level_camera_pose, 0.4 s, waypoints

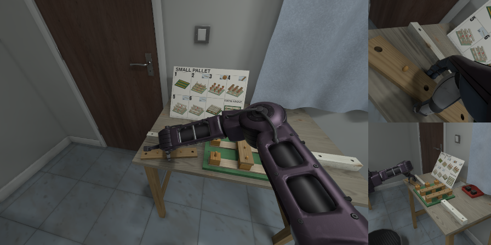R -67 489 408, 0 100 0, -6 0 100, 60, tips 13 3 105, 20 76 105, 6 75 105, -9 34 56, -18 33 49. Base. Camera 488, 0 62 79, 100 0 0
R483622352500600500494500600060t500500500i500500500m500500500r500500500l500500500 B500500500

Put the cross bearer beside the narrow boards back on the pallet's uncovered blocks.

R483623352500600500494500600053t500505500i500496500m500495500
